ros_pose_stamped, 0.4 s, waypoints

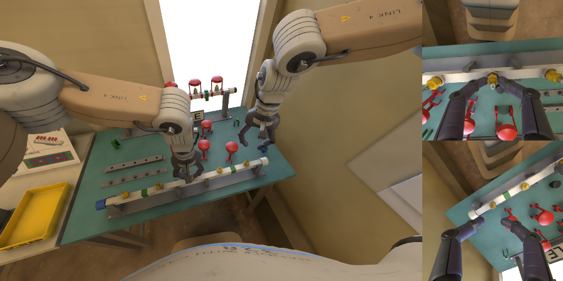R 379 -201 212, -1 1 -100, 44 90 0, 30, tips 0 -23 146, 0 23 146. L 349 27 108, 0 0 -100, -11 99 0, 15, tips 0 17 146, 0 -15 147. Base. Camera 97 -13 586, 65 -10 -75, -15 -99 0
right_pose: {position: {x: 0.3795, y: -0.2010, z: 0.2118}, orientation: {x: -0.224, y: -0.975, z: -0.002, w: 0.004}}
right_gripper: {position: 0.0296}
right_thumb: {thumb_x: 0.0000, thumb_y: -0.0234, thumb_z: 0.1463}
right_index: {index_x: 0.0000, index_y: 0.0228, index_z: 0.1461}
left_pose: {position: {x: 0.3489, y: 0.0268, z: 0.1076}, orientation: {x: 0.054, y: -0.999, z: 0.000, w: 0.000}}
left_gripper: {position: 0.0155}
left_thumb: {thumb_x: 0.0000, thumb_y: 0.0166, thumb_z: 0.1458}
left_index: {index_x: 0.0000, index_y: -0.0154, index_z: 0.1469}
base: {forward: 0.0000, left: 0.0000, turn_left: 0.000}

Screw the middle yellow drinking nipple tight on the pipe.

right_pose: {position: {x: 0.3793, y: -0.2011, z: 0.2118}, orientation: {x: -0.224, y: -0.975, z: -0.002, w: 0.003}}
right_index: {index_x: 0.0000, index_y: 0.0229, index_z: 0.1461}
left_pose: {position: {x: 0.3485, y: 0.0273, z: 0.1073}, orientation: {x: -0.418, y: -0.908, z: -0.001, w: 0.001}}
left_gripper: {position: 0.0000}
left_thumb: {thumb_x: 0.0000, thumb_y: -0.0044, thumb_z: 0.1358}
left_index: {index_x: 0.0000, index_y: 0.0146, index_z: 0.1302}
